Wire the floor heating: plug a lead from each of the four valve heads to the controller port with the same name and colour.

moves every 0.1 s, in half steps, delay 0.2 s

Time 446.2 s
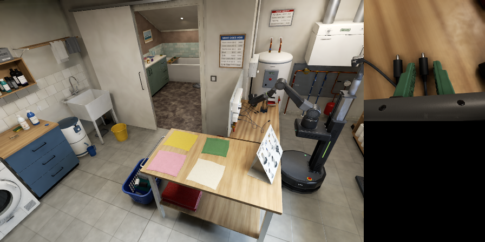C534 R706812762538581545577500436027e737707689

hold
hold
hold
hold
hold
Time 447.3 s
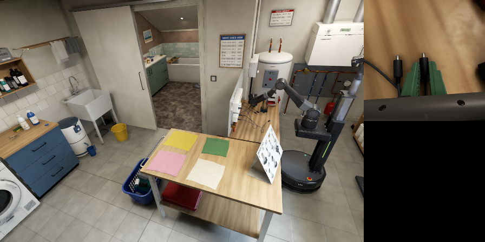C534 R706811761538580546577500436013e737706688

R496394456
R496394440
R499402423500496500500
R504414408498490500500
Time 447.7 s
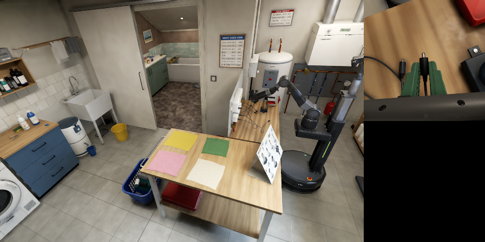C534 R705791754538580546577500436013e745693678

R509426397500476500500
R508438393500460500500
R503450388500448498500
R496460385498442498500
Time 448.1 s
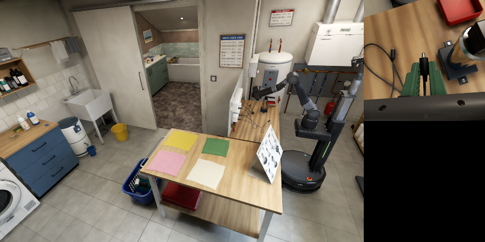C534 R705775737533581549583501444013e753682667

R483476381498438500500
R473488381500434500500
R459498383500430500500
R448506387498428500500
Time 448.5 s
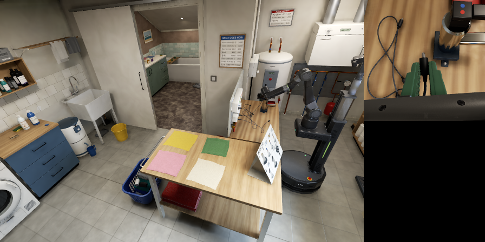C534 R703766710507580559599500489013e773669649

R432510398498430500500
R415512407498430500500
R397514420498430500500
R385514433498430502500
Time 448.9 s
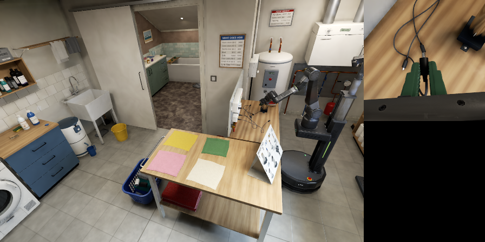C534 R693767689480580556594499534013e777667644

R377514444498434502500
R374512455498440502500
R379508472500450502500
R390506487500460502500
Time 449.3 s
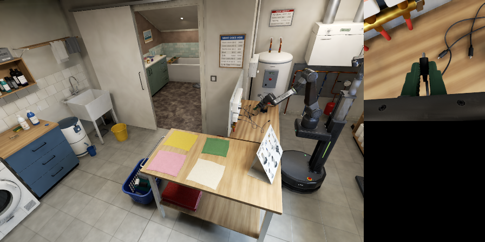C534 R666770672454581537562500579013e766672642

R420504498498474500500
R450502503498484500500
R478498504
hold
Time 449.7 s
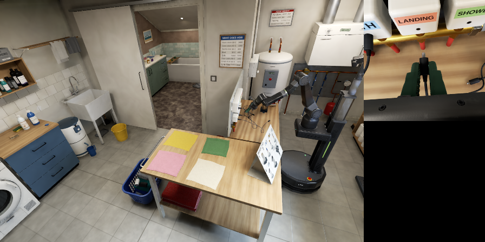C534 R645772669446581524540500592013e755678643

hold
hold
hold
R502498502
R503498504
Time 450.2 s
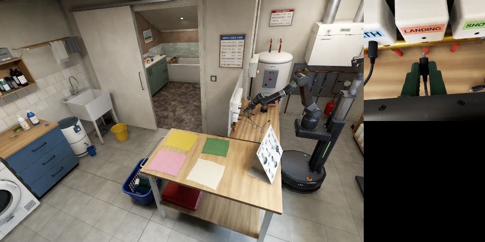C534 R643772670445580522538500592013e754679643

hold
hold
hold
R491498506
R479498510
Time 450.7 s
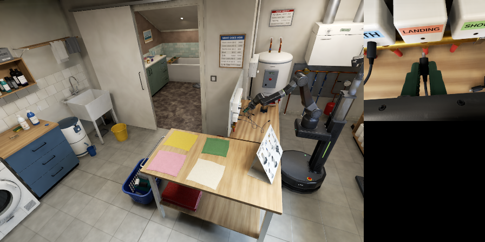C534 R643772670445580522538500592013e754679643

R476500512
R478498512
R479496510500500502500
R481496509
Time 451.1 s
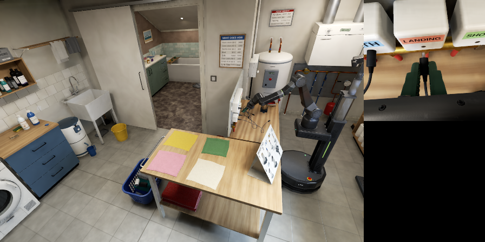C534 R639772672445581522538500592013e750681644

R477496510
R475496510
R477498510
hold
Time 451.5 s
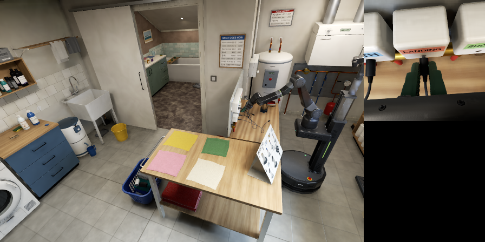C534 R637772673446581522538500592013e748683644

hold
R494498503
R502498500503500506514
R504498499
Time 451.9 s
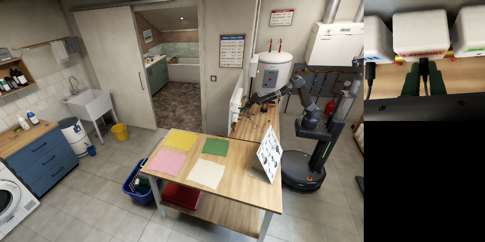C534 R636772674447582522538500592013e747683644

hold
hold
hold
hold
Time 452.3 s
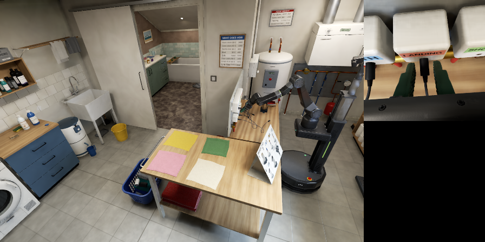C534 R636772674445580523538500592027e748682644

hold
hold
R512486500500498500500
R525476502500494500500
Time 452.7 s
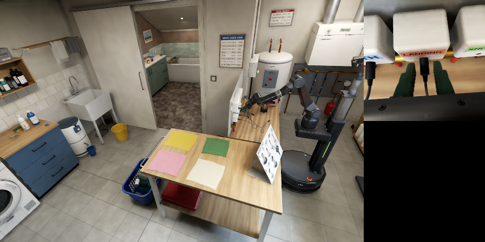C534 R636772673445580523538500592027e748682644

R542466507500484500500
R553462513500472500500
R554470521498466500500
R549486528498464498500
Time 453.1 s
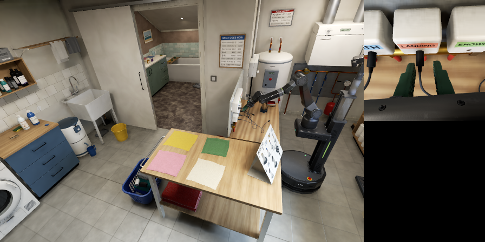C534 R644766675442580517527500596027e757677646

R542498533500462498500
R536502534500462500500
R536506534500460500500
R536510534500456500500
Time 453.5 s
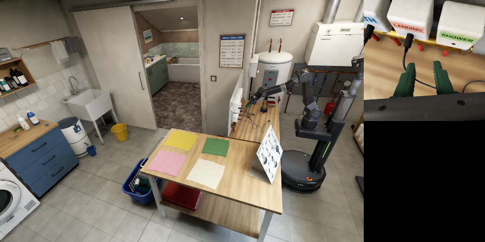C534 R653764681440580500500500600027e764673652

R539512538500450500500
R540514544500444500500
R541520548502438500500
R541528552502432500500
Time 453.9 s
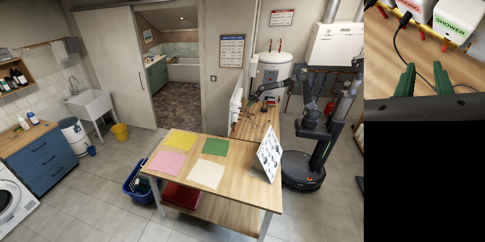C534 R659767688443580482470500595027e765674658

R537538552500430498500
R530546554500432498500
R521558551500432500500
R516570546500432500500
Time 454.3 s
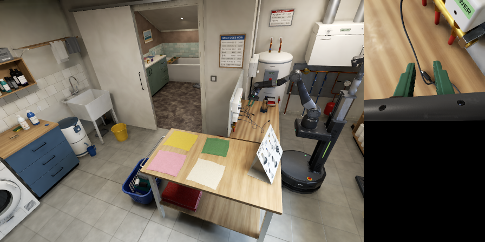C534 R668775701462581455424500565027e755684676

R508582535500436500500
R504586524502446500500
R502568510502462500500
R500542500500478500500
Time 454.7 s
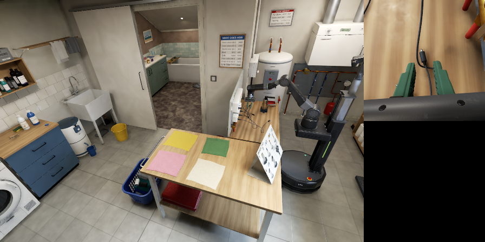C534 R670790709483580443404500528027e744697686

R501518496
hold
hold
hold
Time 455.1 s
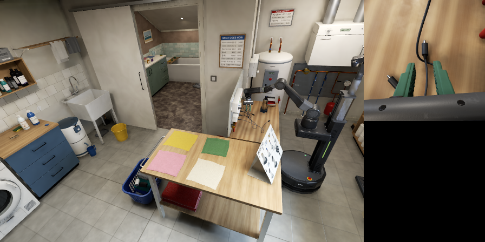C534 R670798710492581441401500514027e737707689

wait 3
R500498498
hold
hold
R502498498
hold
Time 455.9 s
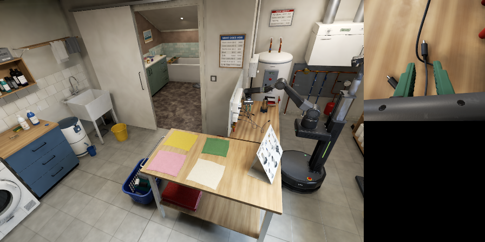C534 R669798709492581441401500515027e737707689

R494506489504502499500
R481518475510504500500
R475528464510506500500
R479534459
R487534462
R495526468
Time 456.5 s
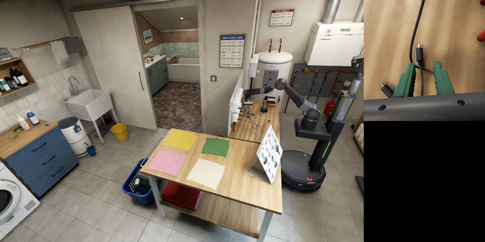C534 R666801705490583446402500517027e736706686

R504514479
R516506489
R519500495
R518500497
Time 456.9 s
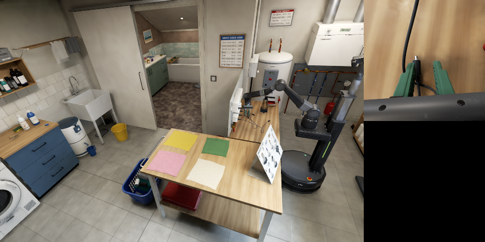C534 R664807699490584446402500518027e733707683

R512500498
hold
hold
hold
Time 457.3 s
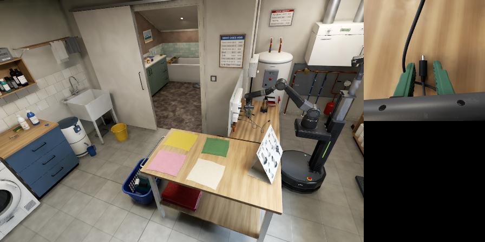C534 R668808698490584446402500518027e735705683

R504510497500508500500
R506520497502516500500
R506520499502512500500
R502514500500504500500
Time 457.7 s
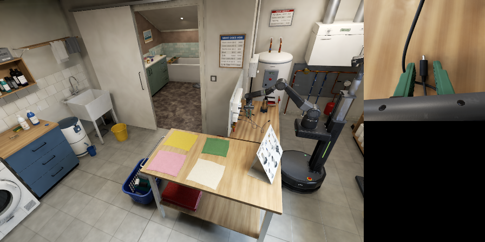C534 R668809698489584446402500520027e735705683

hold
hold
hold
R502500500500500500473
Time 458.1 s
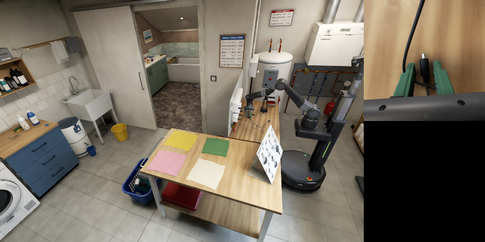C534 R668812698486584447403500525027e735705683

R502500500
hold
hold
hold
hold
